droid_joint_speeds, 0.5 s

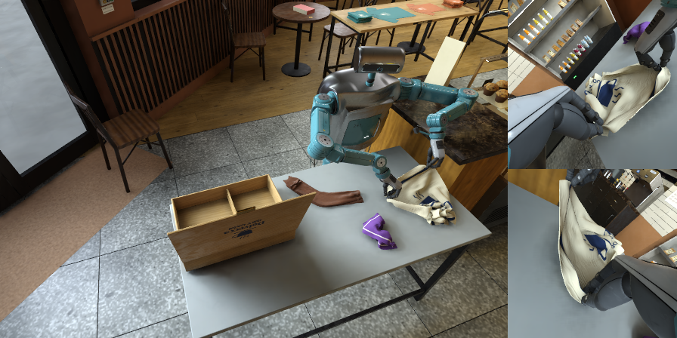R joints 102 34 -108 109 53 -45 50, 524 -56 17, 0 0 -100, 74 67 0, 0, tips 14 36 125, 21 51 126, 4 52 126. L joints 102 55 -89 131 55 -75 69, 493 173 113, 0 0 -100, -98 20 0, 0, tips 15 -38 125, 23 -48 125, 5 -50 126. Torso joints 196. Base. Camera 1227 -977 1162, -67 22 -70, 32 95 -2

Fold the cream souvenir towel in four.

[0.06, 0.02, 0.02, 0.05, 0.07, -0.04, -0.02, 1.00, 0.001, 0.006, -0.003, 0.000, -0.004, -0.002, 0.001, -0.004, -0.001, 0.02, 0.00, 0.01, -0.02, 0.04, 0.01, -0.05, 0.99, 0.000, 0.000, 0.000, 0.000, 0.000, 0.000, 0.000, 0.000, 0.000, 0.000, 0.000, 0.000, 0.000]
